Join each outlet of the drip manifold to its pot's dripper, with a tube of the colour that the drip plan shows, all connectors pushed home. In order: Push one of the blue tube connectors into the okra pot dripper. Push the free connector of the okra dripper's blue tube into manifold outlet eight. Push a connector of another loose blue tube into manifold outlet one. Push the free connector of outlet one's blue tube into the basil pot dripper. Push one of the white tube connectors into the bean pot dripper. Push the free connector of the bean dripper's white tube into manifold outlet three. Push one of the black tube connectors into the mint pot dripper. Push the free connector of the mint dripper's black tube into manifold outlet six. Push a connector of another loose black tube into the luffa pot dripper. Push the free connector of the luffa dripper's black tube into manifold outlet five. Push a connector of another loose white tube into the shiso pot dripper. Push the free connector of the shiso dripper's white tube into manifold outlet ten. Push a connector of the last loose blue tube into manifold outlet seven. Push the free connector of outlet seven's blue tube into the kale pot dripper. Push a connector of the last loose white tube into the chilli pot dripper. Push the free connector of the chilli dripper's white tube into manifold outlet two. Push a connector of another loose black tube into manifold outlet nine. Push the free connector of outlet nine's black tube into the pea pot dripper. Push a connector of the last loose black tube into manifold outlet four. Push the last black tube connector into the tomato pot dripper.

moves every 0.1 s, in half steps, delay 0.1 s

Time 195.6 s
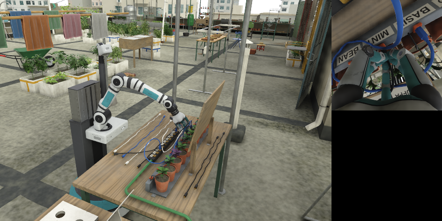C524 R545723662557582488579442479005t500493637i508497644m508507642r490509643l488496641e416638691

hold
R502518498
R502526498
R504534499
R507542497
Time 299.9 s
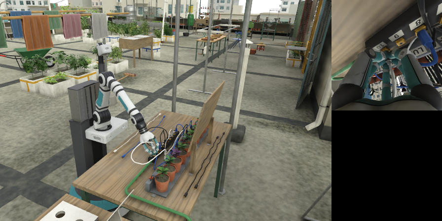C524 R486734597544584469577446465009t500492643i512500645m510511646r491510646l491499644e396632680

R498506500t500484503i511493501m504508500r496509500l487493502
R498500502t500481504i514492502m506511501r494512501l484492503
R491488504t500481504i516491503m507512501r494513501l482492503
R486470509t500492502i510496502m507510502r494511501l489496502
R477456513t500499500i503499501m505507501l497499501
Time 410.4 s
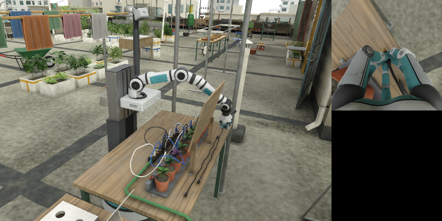C524 R629733699516593533461537416008t500492638i510497644m510509642r489509642l490497644e532623693

hold
hold
R498478502
R499448504
R501414506t500516488i457514447m471470457r529472461l543513448
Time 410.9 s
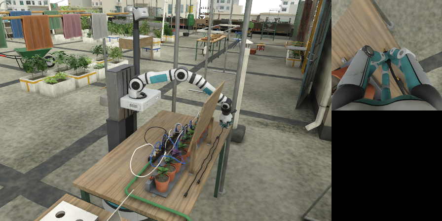C524 R629731699516593533460537416008t500492639i510497644m510509642r489509642l490497644e531622693

R500392508
R498378510501498496500
R498376510498496489500
R496376509497496485500t500515489i457514446
R496376509497494485500
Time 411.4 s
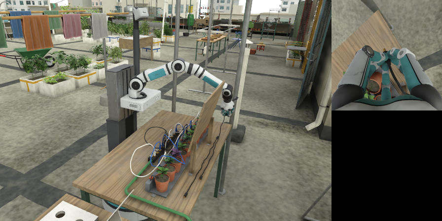C524 R630700702520592532464538415008t500492639i510497644m510509642r489510642l490497644e522601696

R496376507499494485500
R494378507500494484500t500515490m470471456l543513447
R492376507498496483500
R492376507497496485500
R492376508497494485500t500514490i457514445r530472460
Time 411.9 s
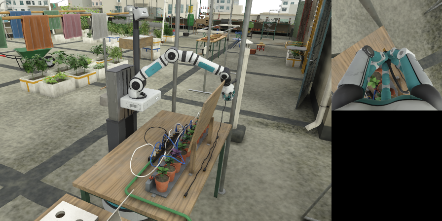C524 R629666704533589532474541413008t500492639i510497644m510509642r489510642l490497644e509585699

R490378506500494484500
R489378506500496484500
R487378505498496483500
R488376508498496483500t500513491m470470455r531473460
R486376507497494485500
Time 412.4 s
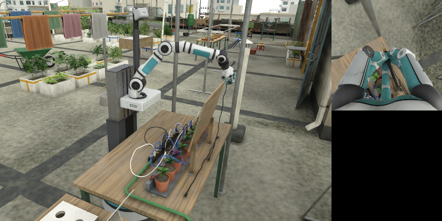C524 R627633706545583532484543411008t500492639i510497644m510509642r489510642l490497644e497575701

R484378509497494485500
R484378509500496484500
R482378508500496484500t500512492i457513444m469471454l543513446
R480378508498494483500
R477380509498494483500
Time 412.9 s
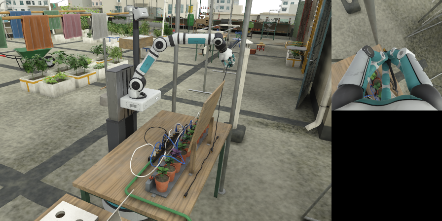C524 R625604708554577533494543410008t500492639i510497644m510509642r489510642l490497644e490570702

R475380511497496485500
R471380510498496483500
R469380511498496483500t500511493i457513443r532473459
R464382515500494484500
R462384516500494484500
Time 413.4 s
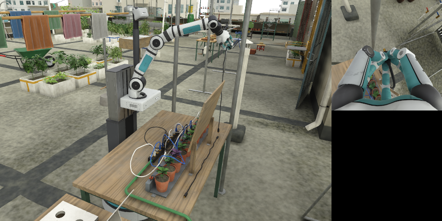C524 R618568712565568534505540409008t500492639i510497644m510509642r489510642l490497644e485567703

R457386517498496483500
R448388521498496483500t500511494m469471453
R436398529498494483500
R425410534497494485500
R432436528487488483500
